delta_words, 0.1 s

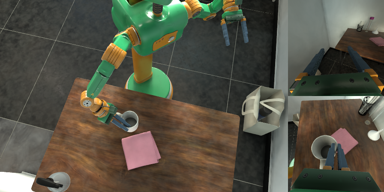R -86 979 229, 61 72 -31, -46 1 -89, 8. L 421 877 605, 17 34 -92, -98 -5 -20, 80. Camera 1883, -1 93 36, 100 1 0

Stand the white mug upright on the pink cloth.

R right 17 down 6 near 48 cw 3 close 8 L right 0 tipaway 0
